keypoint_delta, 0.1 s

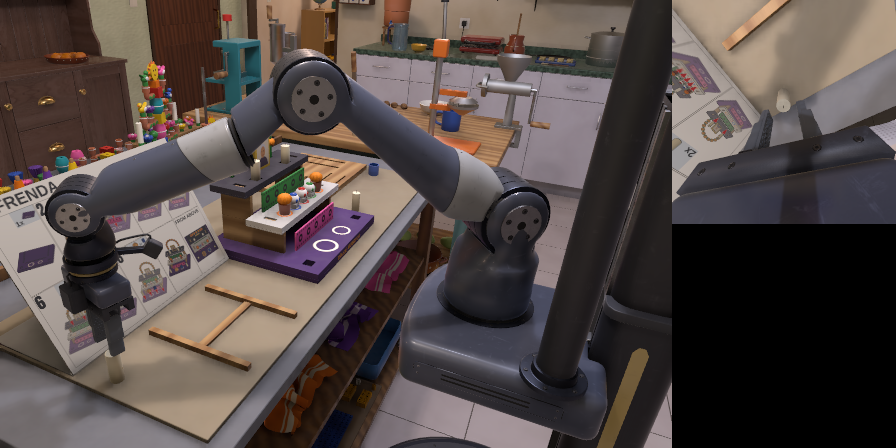R -327 505 609, 0 100 1, 77 0 -63, 37. Base. Camera 595, 2 44 90, 100 -4 0

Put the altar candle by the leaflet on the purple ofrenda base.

R501511500 B500500500
